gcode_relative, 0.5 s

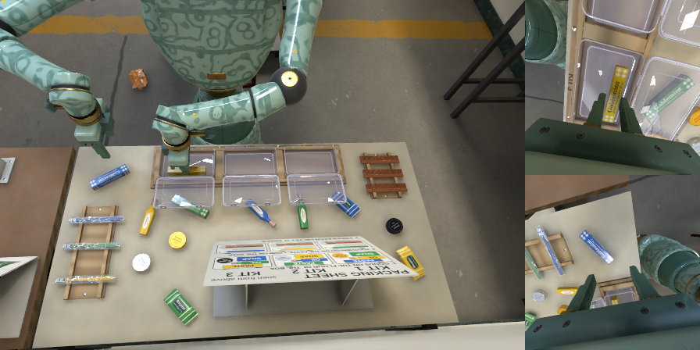R 396 -290 131, 1 0 -100, -100 0 -1, 60. L 421 -94 48, 1 0 -100, 100 0 1, 25. Base. Camera 876 56 883, -44 8 -89, 6 100 6

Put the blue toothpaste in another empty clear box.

T2 G91 G1 X-17.8 Y0.1 Z1.7 A0.1 B0.1 C0.0 S25.0
